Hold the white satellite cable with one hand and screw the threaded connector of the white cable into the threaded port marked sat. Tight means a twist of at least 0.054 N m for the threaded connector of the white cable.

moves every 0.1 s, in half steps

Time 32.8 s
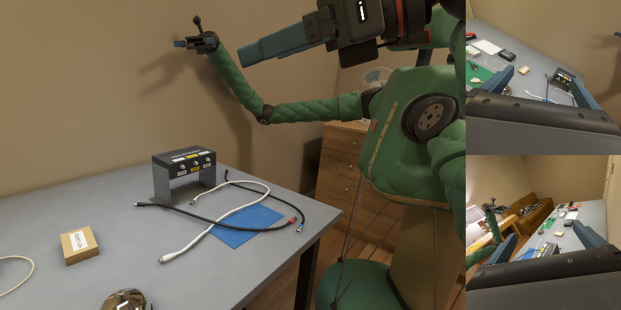C519 R465476498477511403403507524110e552557605 L513494338417531547546488588110e610590304

R503498503500500500495 L503496503
R509510495502502499500
R519532482506506498487
R527554471509510496500 L503496501
R537572461511512496492
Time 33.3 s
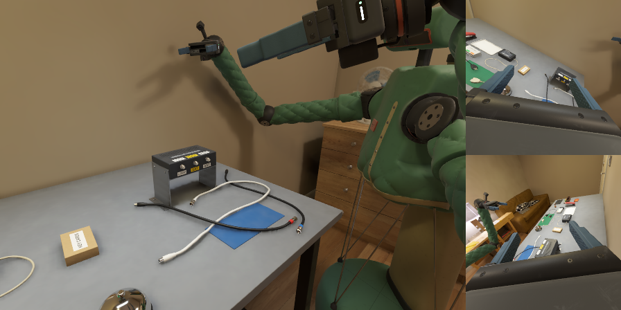C519 R469485493472516405405508529089e554558607 L513494338417531547546488588110e610590304

R540582459513514495500
R541586457515516494491
R540584457513514495500
R539582456513514495492
R539586456515514494500
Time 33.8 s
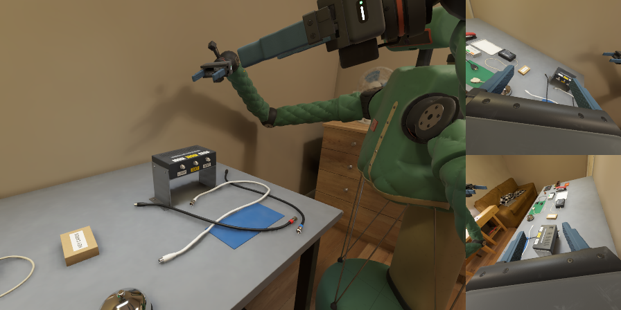C519 R479508481460529413410507543072e560562614 L513494338417531547546488588110e610590304

R541582457515514494492
R541584457515514494500
R541584457513514495491
R540582457513514495500
R541584457515516494492
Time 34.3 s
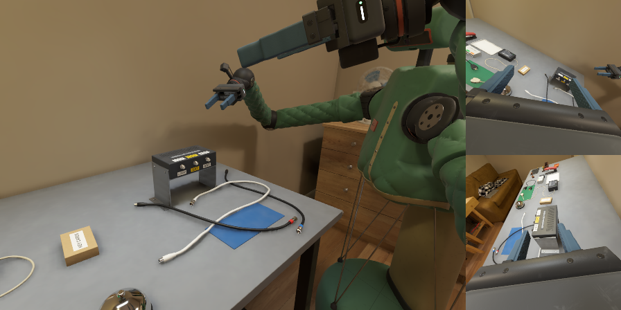C519 R489532469451542423417505556048e561566614 L513494338417531547546488588110e610590304

R541584457515516494500
R541586457514514493492
R541584457514514493500
R540582457513514495496
R533582462511512496500
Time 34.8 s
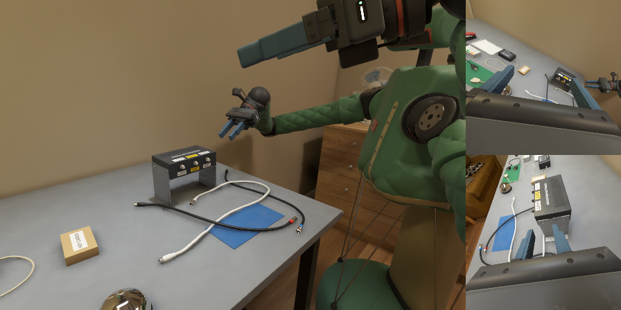C519 R499555457444553436426502567035e558574605 L513494338417531547546488588110e610590304

R522578468509510496500
R511574472507508497500
R502572476 L503496503
R494562483502502499500e506532481
R491558486e506526487
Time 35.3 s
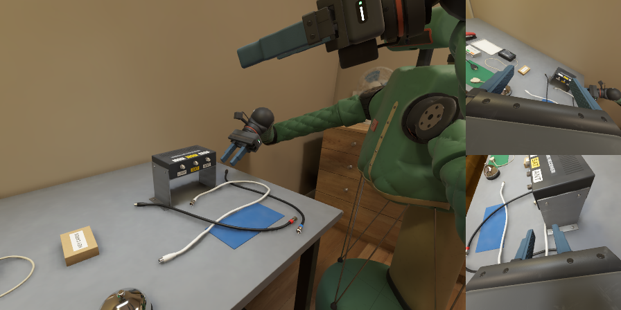C519 R499574450442557442429500571035e558585598 L513494338417531547546488588110e610590304

R489550489e506526487
R492540490
R495522493
hold
hold
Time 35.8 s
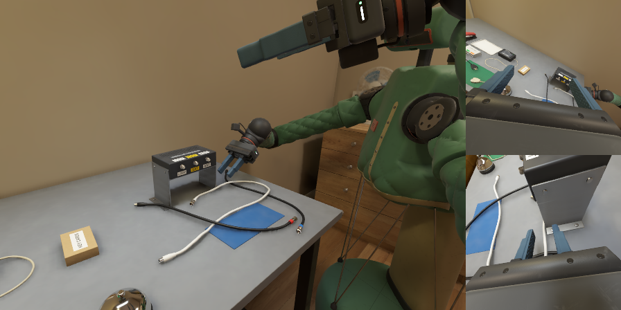C519 R497582448442557442429500570035e559589596 L513494338417531547546488588110e610590304

hold
hold
hold
R503496503
R504494505
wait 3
R502500499
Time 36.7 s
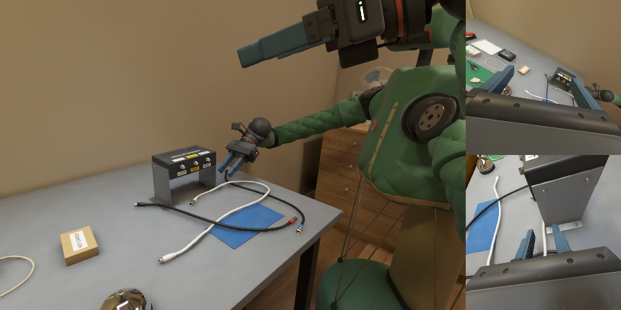C519 R498582448442557442429500571035e560589596 L513494338417531547546488588110e610590304

R502504499
R502508499
R502510499
R504508499500502500500
R504508499
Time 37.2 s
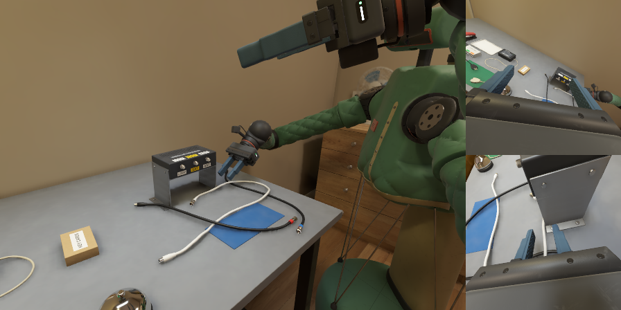C519 R498585448442558442430500571035e560591596 L513494338417531547546488588110e610590304

R504508499
R502508499
R502508499
R501508497
R501508497500502500500
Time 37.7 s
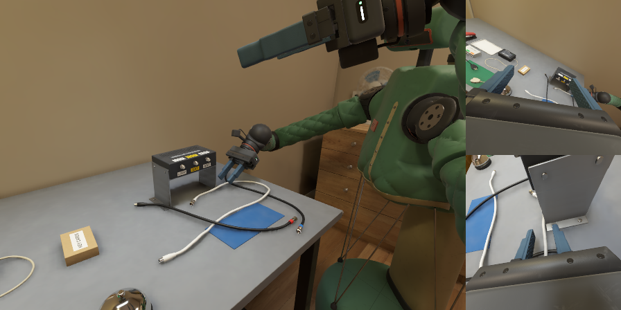C519 R498588447442558443430500571035e561593595 L513494338417531547546488588110e610590304

R502508499
R503508501
R503508501
R502508499
R502508499
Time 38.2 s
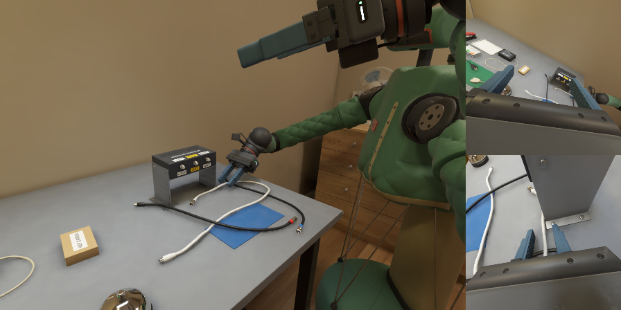C519 R498591446442558443430500572035e562595594 L513494338417531547546488588110e610590304

R503506501
R503506501
R503508501
R503508501
R503496501
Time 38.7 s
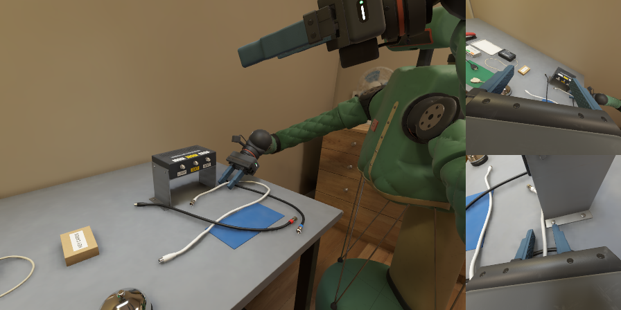C519 R498592446441557443430500572035e563596594 L513494338417531547546488588110e610590304

hold
hold
hold
hold
hold
R501498502500500500465
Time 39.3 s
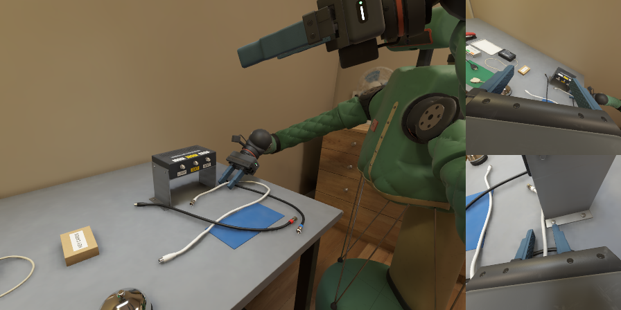C519 R498592446441558443430500572035e563596594 L513494338417531547546488588110e610590304

hold
hold
hold
hold
hold
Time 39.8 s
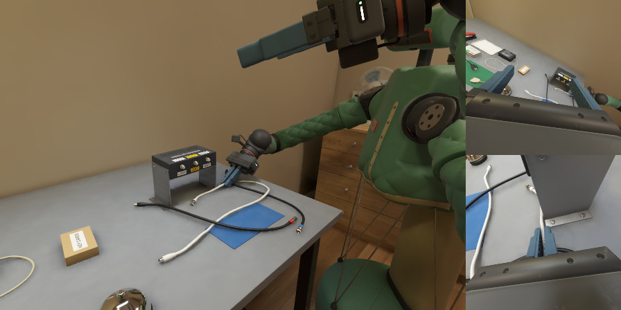C519 R498592447441558443430500572006e563596594 L513494338417531547546488588110e610590304

R503496501
hold
hold
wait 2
R511484496499504503500
R523470487499508503500
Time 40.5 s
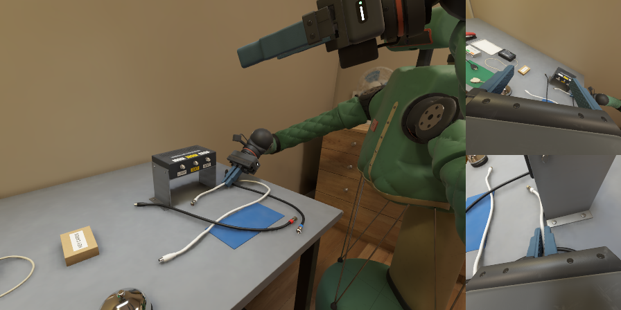C519 R499591446440557444432500573006e562596594 L513494338417531547546488588110e610590304

R535462478500512500500
R543462473500514500500
R550478468501518502500
R552496468501518502500e489522442
R552510468500518500500e493526443
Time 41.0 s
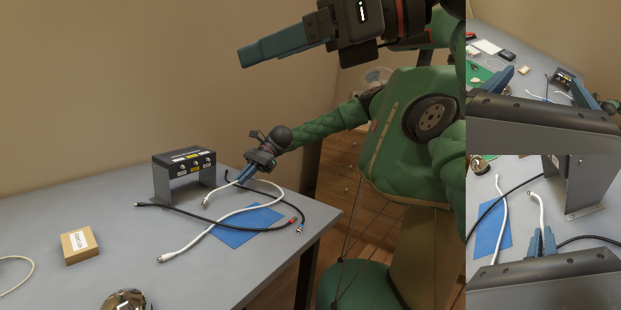C519 R511586438432557453443500582006e559599582 L513494338417531547546488588110e610590304

R547518472500516500500
R538518477500512500500
R532512482500510500500
R518506491500506500500
hold
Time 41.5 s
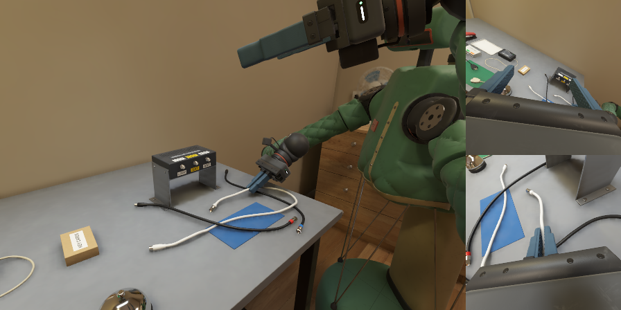C519 R518590433429557459450500587006e559605572 L513494338417531547546488588110e610590304

hold
hold
R501496502500500500524
hold
hold
hold
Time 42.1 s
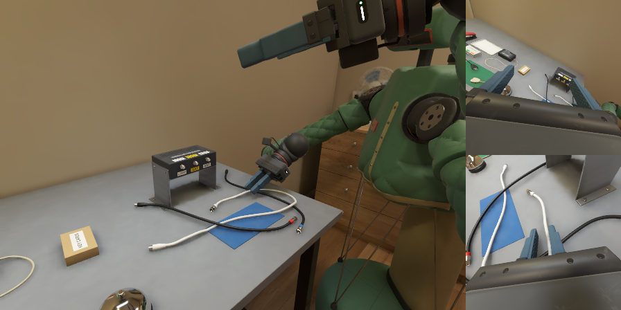C519 R518590433429557459450500587031e559605572 L513494338417531547546488588110e610590304

hold
hold
R500488500
R495474498498498501500
R486460490499496503500
R477450485499494503500
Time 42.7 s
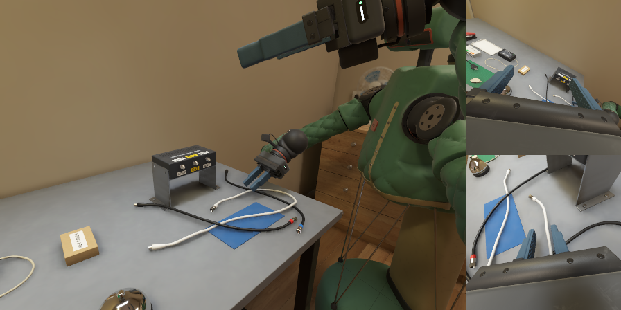C519 R516585432429556458449500586030e557603570 L513494338417531547546488588110e610590304

R463458475499490503500
R445482463497482503500
R434504456495478504500
R430512456495476504500
R438512461496478506500e489484493
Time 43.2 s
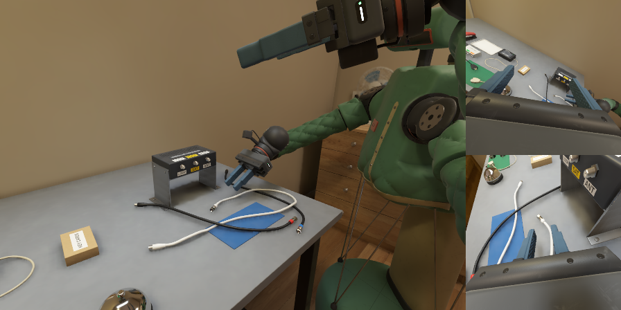C519 R501582422435554446436500577030e553597568 L513494338417531547546488588110e610590304

R451510467496482506500
R469508480497488503500
R486502492
hold
hold
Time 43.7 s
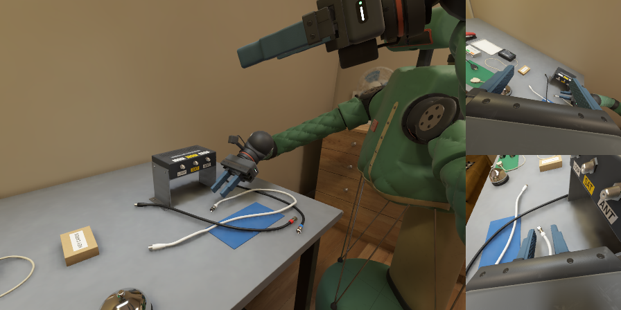C519 R494584417439551439430500571030e552595567 L513494338417531547546488588110e610590304

R503498501
hold
hold
R502498499
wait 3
R503498501500498500500
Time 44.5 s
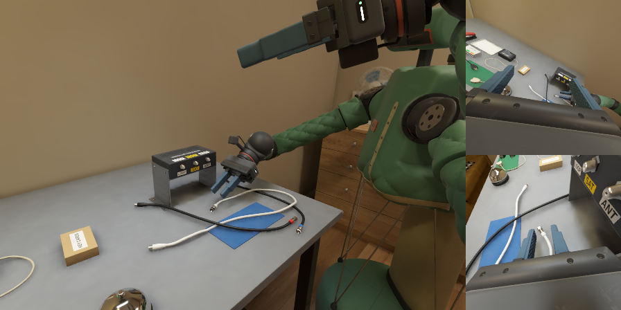C519 R494584416439551439430500571030e552596567 L513494338417531547546488588110e610590304

R501504502
R501508502
R501510502
R501508502500498500500
R501508502
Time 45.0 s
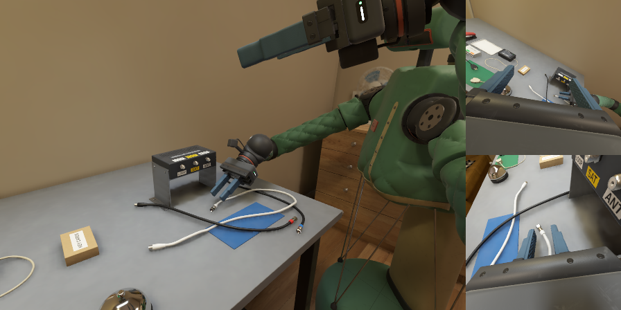C519 R493587416440551439429500570030e553596567 L513494338417531547546488588110e610590304

R501508502
R501508502
R501508502500498500500
R503508501
R503508501
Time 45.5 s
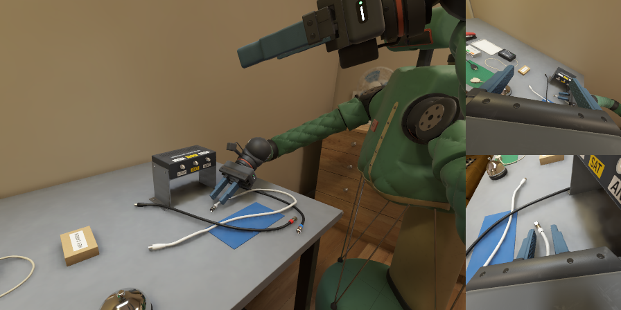C519 R493590416441552438428500569030e553598568 L513494338417531547546488588110e610590304

R503508501
R501506502
R503506501
R502506499
R503496501
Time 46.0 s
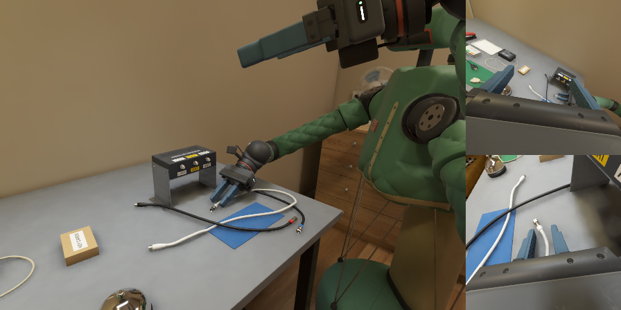C519 R493592416441551438428500569031e554599568 L513494338417531547546488588110e610590304

hold
hold
hold
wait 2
R501496502500500500470
hold
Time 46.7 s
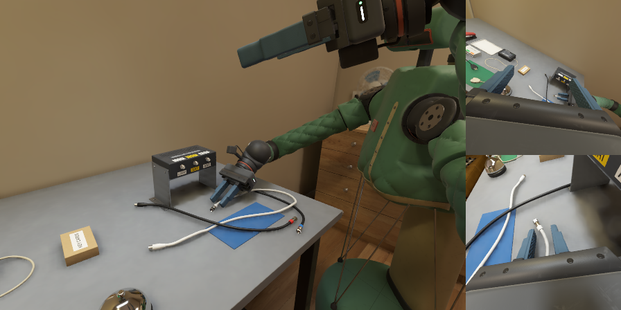C519 R493592416441552438428500569030e554599568 L513494338417531547546488588110e610590304

hold
hold
hold
hold
hold
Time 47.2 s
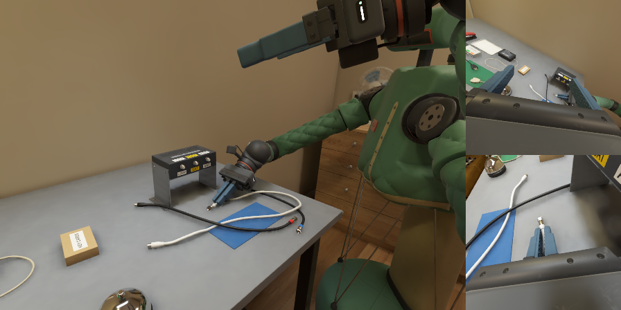C519 R493592416441552438428500569006e554599568 L513494338417531547546488588110e610590304

hold
R503496501
hold
hold
hold
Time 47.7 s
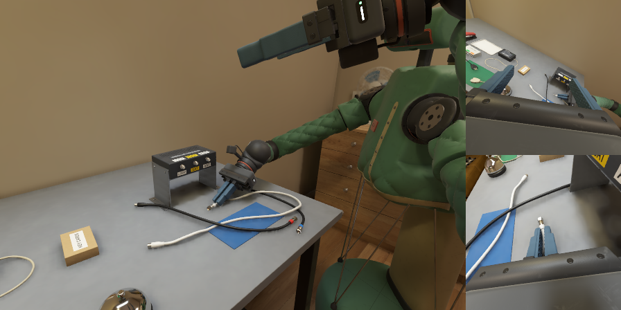C519 R493592416441552438428500569006e554599568 L513494338417531547546488588110e610590304

hold
hold
hold
L502496506
L497498510500502500500
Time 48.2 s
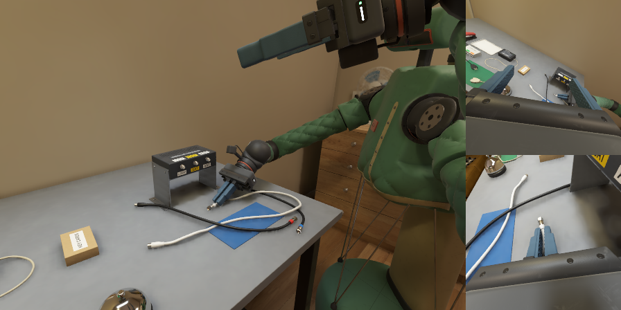C519 R493592416441552438428500569006e554599568 L513494338417531547546488588110e610590304

L495498515499504498500
L492498518499506498500e489498504
L491498522499506498500e483500506
L487500528501508497500e481500507
L484500532500508496500e482496504
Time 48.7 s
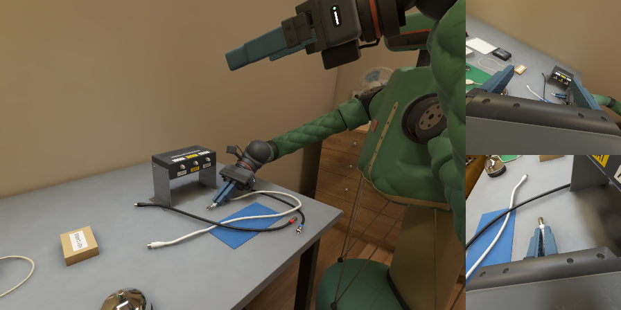C519 R493592416441552438428500569006e554599568 L510495343421533551550487585110e607589304

L483500534500510496500e481494505
L483502540500512496500e479494506
L480504544500512494500e475492507
L477502547498512494500e472488506
L477502553498514494500e470488507
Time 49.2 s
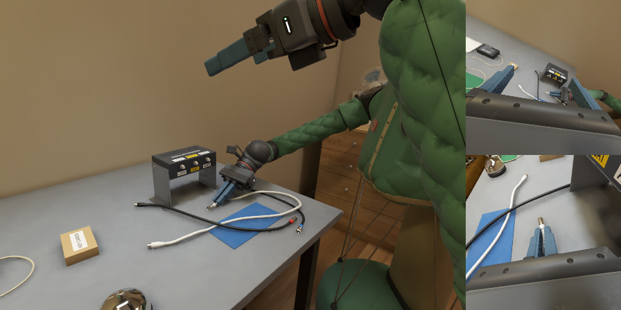C519 R493592416441552438428500569006e554599568 L504497354428537559558485580110e601585305

L478504555500516494500e472486506
L477504558499516492500e469484507
L477506560499516492500e467484510
L479506563499518492500e467482510
L480506565498518490500e467480508
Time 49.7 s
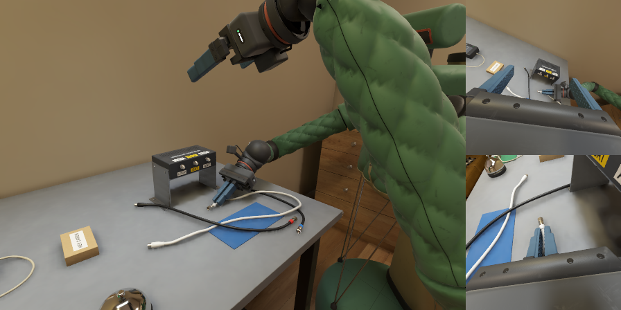C519 R493592416441552438428500569006e554599568 L498499368439542567567481572110e594579306

L480508565498516490500e467478508
L480510565498516490500e469476507
L483510564496518489500e469472507
L484512561496518489500e466472511
L485512563498516488500e467472510
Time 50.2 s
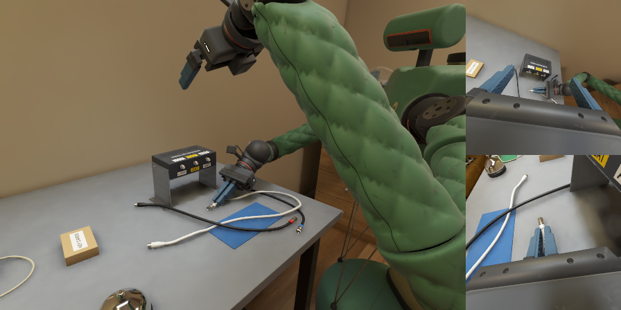C519 R493592416441552438428500569006e554599568 L491503386458550575576475560110e586571308

L487514562497514486500e469470509
L488514558495514487500e469468509
L489516555495514487500e471466509
L490518553495514487500e475466507
L491518550494514485500e475464507
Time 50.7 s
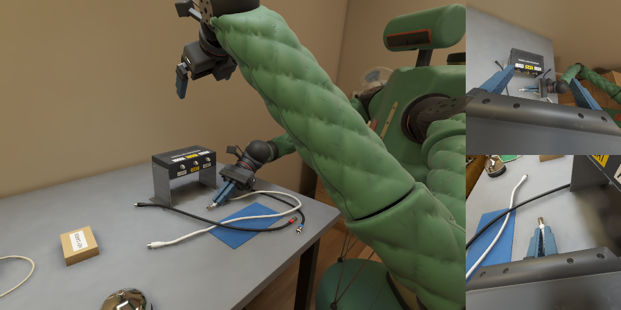C519 R493592416441552438428500569006e554599568 L487508401475558577580467550110e579560309

L492518548494512485500e477462507
L492520541494510485500e481466505
L492520537494510485500e482462504
L493522533494508485500e481466507
L493520528494506485500e483462506
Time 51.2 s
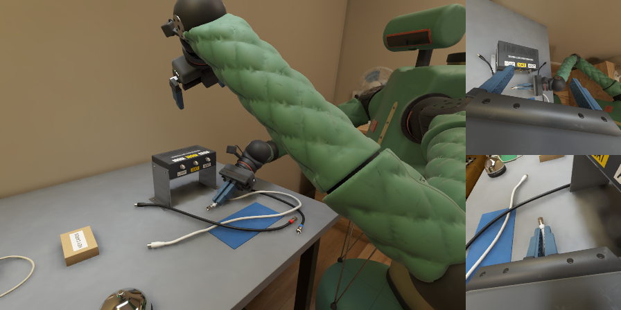C519 R493592416441552438428500569006e554599568 L484514412491564576579458544110e574549310

L496522523494506485500e487466505
L496520517494504485500e487460505
L495522515495504487500e491466504
L495520510495502487500e493466503
L494520507496502484500e489468506
